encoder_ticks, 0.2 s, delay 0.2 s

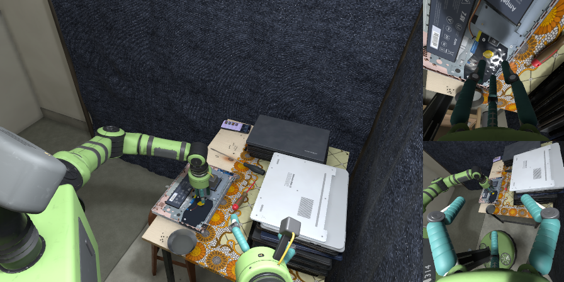R joints 50 32 -12 126 -90 88 -8, 429 -57 464, 27 85 -45, 96 -26 9, 102. L joints 43 61 -57 90 64 -78 -52, 474 390 75, 8 5 -100, 97 21 9, 34. Torso joints 712. Camera 242 -349 994, 26 72 -64, 94 -34 0
2621,2410,1912,3483,1023,3046,1959,102,2536,2741,1403,3073,2776,1162,1454,34,712

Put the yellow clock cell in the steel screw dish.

2621,2410,1912,3483,1024,3046,1959,102,2520,2696,1403,2942,2818,1187,1394,34,712
